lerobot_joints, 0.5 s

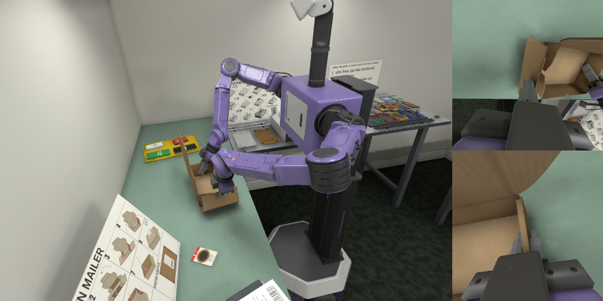R joints 115 24 29 110 -127 -39 118, 543 -153 827, 54 8 -84, 14 -99 0, 15. L joints 103 54 65 111 -59 -65 76, 475 148 911, 5 -35 -94, 14 -93 35, 0. Torso joints 754. Base. Camera 554 898 1555, -12 -85 -51, -98 18 -7
{"right_j1.pos": 115.5, "right_j2.pos": 23.9, "right_j3.pos": 29.4, "right_j4.pos": 110.4, "right_j5.pos": -126.6, "right_j6.pos": -38.8, "right_j7.pos": 118.3, "right_grip.pos": 16, "left_j1.pos": 103.0, "left_j2.pos": 54.4, "left_j3.pos": 64.6, "left_j4.pos": 111.4, "left_j5.pos": -59.1, "left_j6.pos": -65.3, "left_j7.pos": 76.1, "left_grip.pos": 0, "t1.pos": 754.3, "forward.pos": 0.0, "left.pos": 0.0, "turn_left.pos": 0.0}

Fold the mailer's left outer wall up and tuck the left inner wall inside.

{"right_j1.pos": 114.2, "right_j2.pos": 24.2, "right_j3.pos": 30.0, "right_j4.pos": 110.2, "right_j5.pos": -128.5, "right_j6.pos": -40.0, "right_j7.pos": 119.9, "right_grip.pos": 16, "left_j1.pos": 108.2, "left_j2.pos": 33.3, "left_j3.pos": 62.5, "left_j4.pos": 103.1, "left_j5.pos": -55.2, "left_j6.pos": -76.9, "left_j7.pos": 93.8, "left_grip.pos": 0, "t1.pos": 753.3, "forward.pos": -0.1, "left.pos": 0.0, "turn_left.pos": 0.0}
